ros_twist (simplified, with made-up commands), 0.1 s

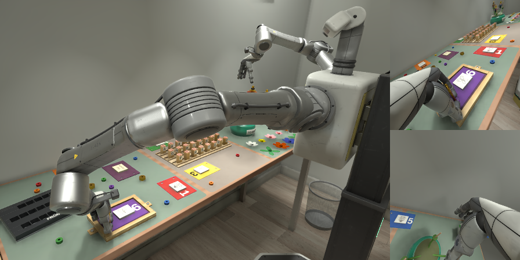R 602 -304 318, 0 0 -100, 87 -49 0, 104, tips 9 -10 133, 25 112 135, 7 113 135, -11 113 131. L 402 664 23, -13 -24 -96, -86 51 -1, 2, tips 17 -37 123, 19 -63 125, 7 -47 73, -11 -44 66. Base. Camera -181 966 569, 62 -69 -36, -73 -68 5

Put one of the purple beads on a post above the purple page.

right_twist: {linear: {x: 0.000, y: 0.000, z: 0.000}, angular: {x: 0.00, y: 0.00, z: 0.00}}
right_gripper: {position: 0.104}
right_thumb: {thumb_x: 0.000, thumb_y: 0.000, thumb_z: 0.000}
right_index: {index_x: 0.000, index_y: 0.000, index_z: 0.000}
right_middle: {middle_x: 0.000, middle_y: 0.000, middle_z: 0.000}
right_ring: {ring_x: 0.000, ring_y: 0.000, ring_z: 0.000}
left_twist: {linear: {x: 0.000, y: 0.000, z: 0.000}, angular: {x: 0.00, y: 0.00, z: 0.00}}
left_gripper: {position: 0.002}
left_thumb: {thumb_x: 0.000, thumb_y: 0.019, thumb_z: 0.000}
left_index: {index_x: -0.001, index_y: -0.021, index_z: 0.001}
left_middle: {middle_x: 0.000, middle_y: 0.000, middle_z: 0.000}
left_ring: {ring_x: 0.000, ring_y: 0.000, ring_z: 0.000}
cmd_vel: {linear: {x: 0.000, y: 0.000}, angular: {z: 0.00}}
